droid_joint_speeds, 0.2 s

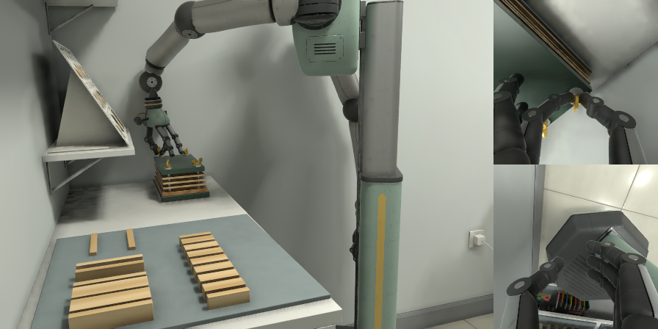R joints -26 15 -58 38 15 -11 -80, -98 -229 511, 1 0 -100, -71 71 -1, 31, tips 0 -25 145, 23 23 146, 0 24 147, -23 23 146. L joints 89 -10 -120 45 -67 23 -53, 609 -33 983, -5 -3 -100, 93 -38 -3, 6, tips 0 14 144, 23 -78 144, 0 -10 145, -23 -79 145. Torso joints 893. Base. Camera 32 1357 1236, 19 -96 -21, -98 -19 -3

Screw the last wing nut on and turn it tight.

[0.00, 0.00, 0.00, 0.00, 0.00, 0.00, 0.00, 0.76, 0.000, 0.000, 0.000, 0.000, 0.000, 0.000, 0.000, 0.000, 0.000, 0.000, 0.000, 0.000, 0.01, 0.01, 0.01, 0.01, -0.01, 0.00, 0.00, 1.00, 0.000, 0.000, 0.000, 0.000, 0.001, 0.006, 0.000, 0.000, 0.000, 0.000, 0.000, 0.000, 0.000, 0.000, 0.000, 0.00]
